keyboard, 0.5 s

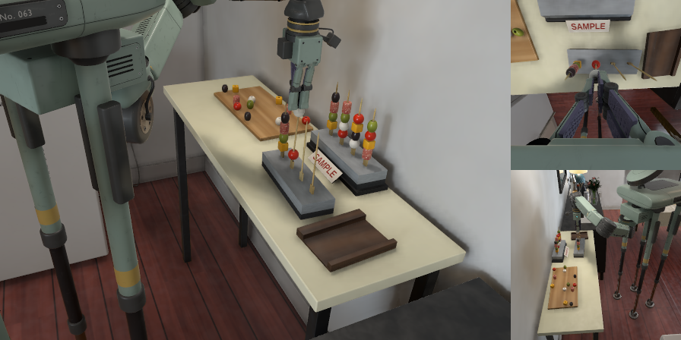R 104 387 919, 1 100 0, 35 0 -94, 6. Base. Camera 598, 2 53 85, 100 -4 0

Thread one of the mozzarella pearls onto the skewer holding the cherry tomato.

> a5 f77 s2 z2
